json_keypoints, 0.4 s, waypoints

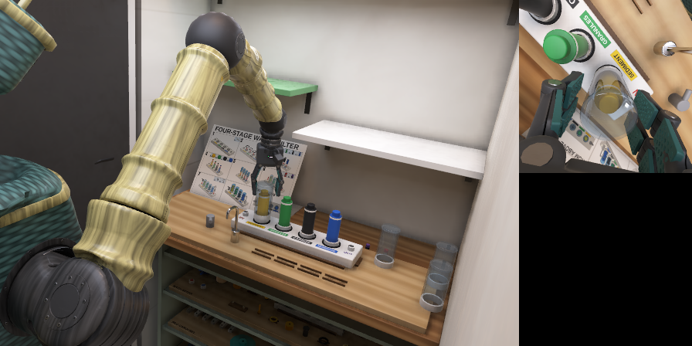R 862 -162 989, 2 0 -100, -47 88 -1, 63. Base. Camera -314 -626 1479, 87 37 -33, 41 -91 9
{"arm": {"points": [860.5, -161.6, 1108.9, 882.1, -198.5, 989.3, 842.7, -125.3, 988.5]}, "base": [0.0, 0.0, 0.000]}

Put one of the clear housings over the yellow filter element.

{"arm": {"points": [859.3, -161.5, 1106.7, 901.4, -170.6, 987.3, 820.3, -152.5, 986.2]}}
